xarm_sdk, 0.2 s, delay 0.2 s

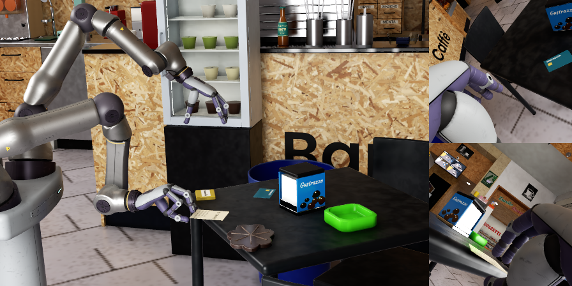R 561 -48 744, 80 -16 -58, 57 -12 81, 27, tips 17 30 136, 24 73 137, 6 73 137, -11 30 87. L 582 304 942, 0 0 -100, -100 0 0, 106, tips 17 12 136, 28 -115 137, 6 -116 138, -18 -116 134. Camera 844 -1877 1434, -10 96 -25, 99 10 -4
right.set_servo_cartesian([561.4, -47.8, 744.3, 125.6, -0.5, 78.5])
right.set_gripper_position(217)
right.move_thumb(17.1, 29.5, 136.2)
right.move_index(24.4, 72.9, 136.8)
right.move_middle(5.5, 73.0, 136.9)
right.move_ring(-10.9, 30.3, 86.6)
left.set_servo_cartesian([582.1, 304.2, 941.9, 180.0, 0.0, -90.0])
left.set_gripper_position(850)
left.move_thumb(16.5, 12.1, 135.8)
left.move_index(28.4, -114.9, 137.3)
left.move_middle(5.5, -115.6, 137.8)
left.move_ring(-17.6, -116.1, 133.8)

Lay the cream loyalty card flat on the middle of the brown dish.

right.set_servo_cartesian([578.8, -51.4, 744.3, 125.6, -0.5, 78.6])
right.set_gripper_position(256)
right.move_thumb(16.4, 27.3, 137.0)
right.move_index(24.3, 75.7, 137.9)
right.move_middle(5.5, 75.7, 137.8)
right.move_ring(-10.9, 31.0, 87.8)
left.set_servo_cartesian([582.1, 304.1, 941.8, 180.0, 0.0, -90.0])
